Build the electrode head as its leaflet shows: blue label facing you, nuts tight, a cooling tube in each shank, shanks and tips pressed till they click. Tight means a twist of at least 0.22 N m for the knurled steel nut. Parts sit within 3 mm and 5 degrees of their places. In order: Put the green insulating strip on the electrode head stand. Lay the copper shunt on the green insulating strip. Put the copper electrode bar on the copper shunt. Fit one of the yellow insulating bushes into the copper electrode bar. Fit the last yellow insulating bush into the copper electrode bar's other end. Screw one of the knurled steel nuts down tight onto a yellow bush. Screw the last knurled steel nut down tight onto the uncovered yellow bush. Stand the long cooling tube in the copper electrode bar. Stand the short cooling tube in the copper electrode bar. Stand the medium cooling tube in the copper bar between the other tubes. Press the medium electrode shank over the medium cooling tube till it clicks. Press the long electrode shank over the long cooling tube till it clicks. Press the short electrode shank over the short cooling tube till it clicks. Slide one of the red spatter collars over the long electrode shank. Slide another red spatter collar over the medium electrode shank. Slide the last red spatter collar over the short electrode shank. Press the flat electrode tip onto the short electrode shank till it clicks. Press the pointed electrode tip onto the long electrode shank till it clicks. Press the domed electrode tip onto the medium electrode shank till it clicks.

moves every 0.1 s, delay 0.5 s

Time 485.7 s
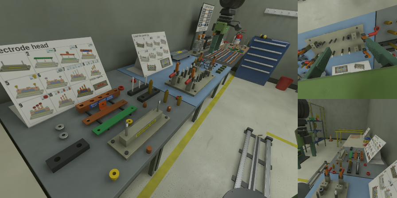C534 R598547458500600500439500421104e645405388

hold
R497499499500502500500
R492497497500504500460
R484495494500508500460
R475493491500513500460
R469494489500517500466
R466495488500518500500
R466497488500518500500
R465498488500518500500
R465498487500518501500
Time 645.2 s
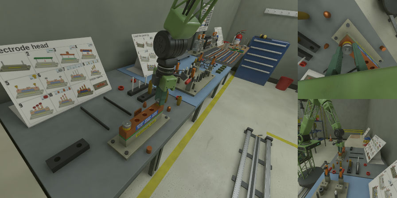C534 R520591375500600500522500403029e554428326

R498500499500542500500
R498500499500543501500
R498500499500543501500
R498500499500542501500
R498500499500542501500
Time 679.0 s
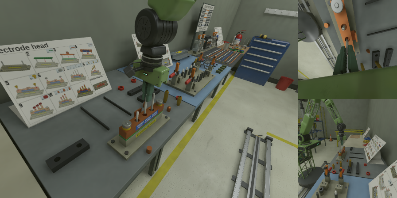C534 R505578356500600500421500561007e549420308

R500506500
R499506500
R499506500
R499506500
hold
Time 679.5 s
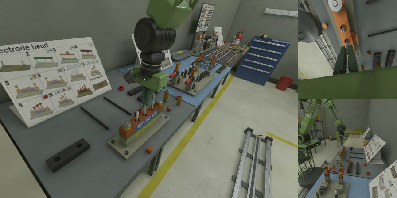C534 R505583356500600500421500561007e547422311

hold
R500500500
hold
R500500500500500501510
hold
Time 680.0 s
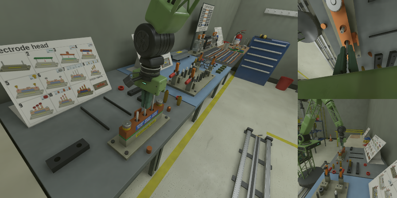C534 R505586356501600500421501561007e546424312

hold
hold
R500499500
R500493500
R500485500
R501476502
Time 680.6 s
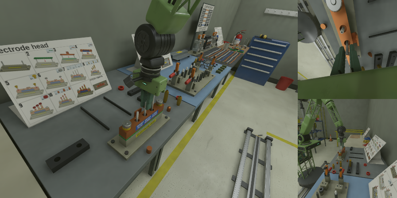C534 R505586356500600500421500561017e546424312

R503472505
R507476513
R511483523500500500519
R516494535
R520503542
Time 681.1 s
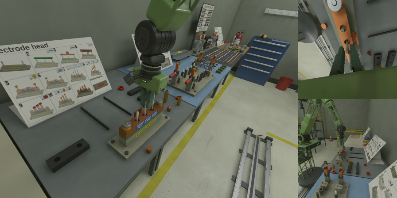C534 R505581356499600500421500561017e549420309

R522511544
R522516544
R521516544
R521517544
R521517544
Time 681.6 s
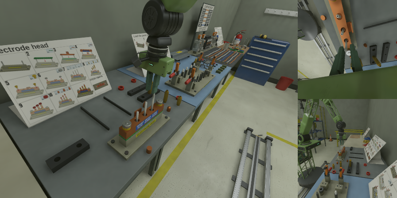C534 R510572365499600500421499561017e556418311

R522517544
R521517543
R519516540
R515517532
R511516523
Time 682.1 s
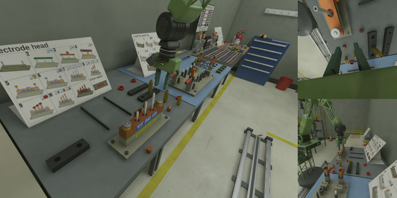C534 R523581391499600499421500561036e562429331

R506515512
R503512505
R501507501
hold
hold
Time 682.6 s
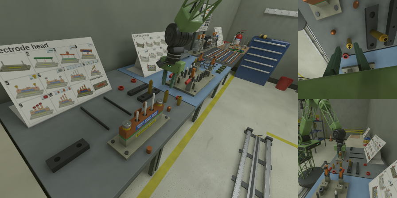C534 R533590411499600499421500561036e566439346

hold
R499507500
R499515499
R500522499
R501522499
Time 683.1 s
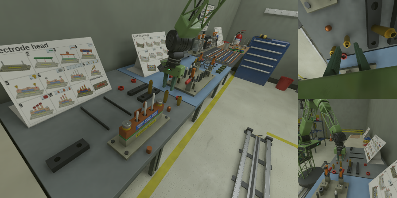C534 R534594413499600500421500561036e566441348

R500518500
R500512500
R500505500
R500502500
hold
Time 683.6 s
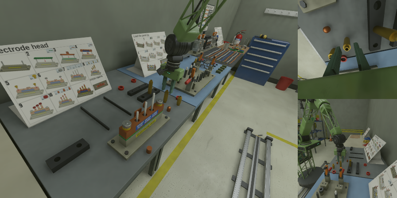C534 R534601413500600500421500561036e564445351

R500500500500500500464
hold
hold
hold
hold
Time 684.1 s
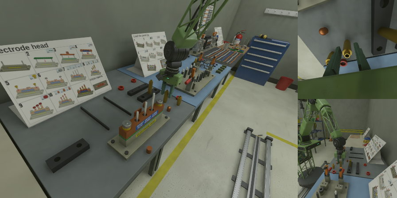C534 R534605413499600500421500561036e563447353

hold
R500496499
R499489498
R496481492
R492475483
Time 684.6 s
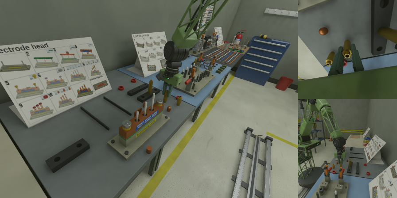C534 R534605413499600500421500561020e563447353

R488471474
R485467468
R483466465
R482465465
R482466465
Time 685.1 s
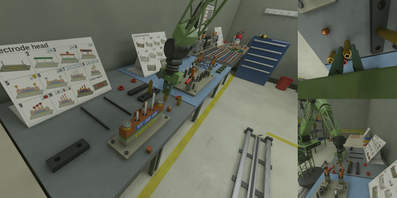C534 R533600411499600500421499561020e563442348

R483465464
R483465464
R482466465
R482468464
R483472463
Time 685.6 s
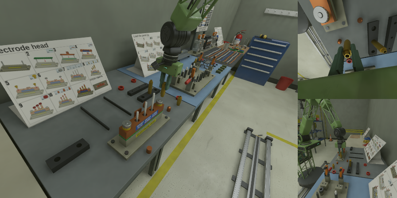C534 R524582394500600500421499561020e561427329

R482480462
R481491462
R482500465
R486506473
R492511483
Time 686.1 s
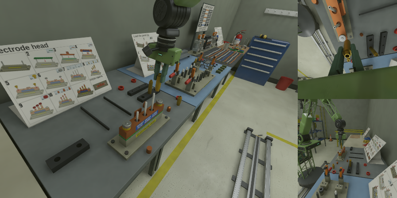C534 R515566376500600500421499561020e561417313

R496513492
R498509497
hold
hold
R501499500
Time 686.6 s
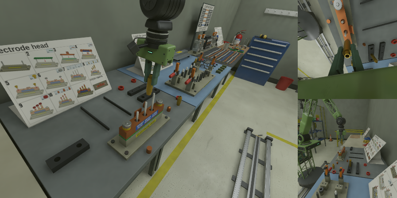C534 R506562358500600500421499561020e558412301

hold
R500501500
R500504500
R500507500
R500508500
